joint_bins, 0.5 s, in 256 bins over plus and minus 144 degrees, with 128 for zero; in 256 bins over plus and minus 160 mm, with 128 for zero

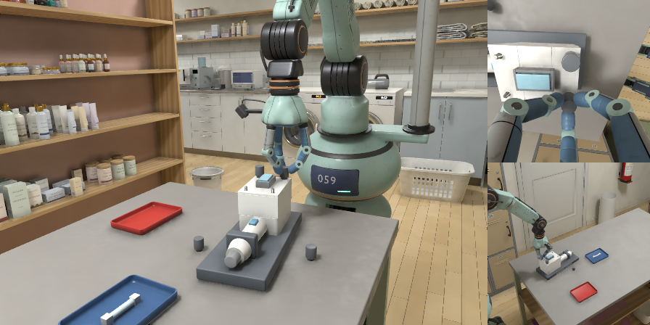R joints 1 17 113 0 41 -161, 424 -6 934, 0 0 -100, -94 33 0, 14, tips 0 -15 145, 13 8 146, -14 7 145. Torso joints 256. Base. Camera 1120 283 1145, -85 -47 -26, -48 88 -3

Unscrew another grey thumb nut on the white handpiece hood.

128 128 128 128 128 163 42 128 122 130 136 133 130 122 131 130 128 128 128 128
